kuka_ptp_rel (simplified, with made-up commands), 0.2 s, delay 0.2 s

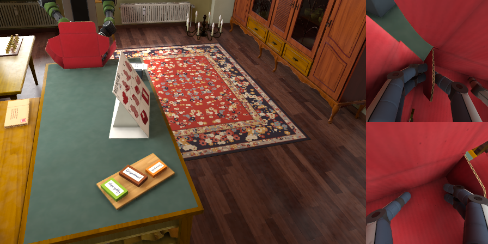R joints -25 -1 81 11 -31 110, 553 -62 23, 57 -26 -78, -31 -95 9, 66, tips 0 -42 145, 12 40 147, -12 42 146. L joints -5 -6 84 63 -46 56, 557 108 40, 65 -7 -76, 10 -98 18, 0, tips 0 7 144, 12 -6 144, -12 -7 146. Torso joints 738. Base. Camera 2434 101 942, -75 25 -61, 27 96 6

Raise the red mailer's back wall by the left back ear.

R: PTP_REL {A1 -0.93, A2 -1.89, A3 4.78, A4 -0.81, A5 -2.59, A6 0.76}
R: GRIP(66.6)
L: PTP_REL {A1 0.26, A2 0.17, A3 -0.51, A4 0.69, A5 -0.69, A6 -1.39}
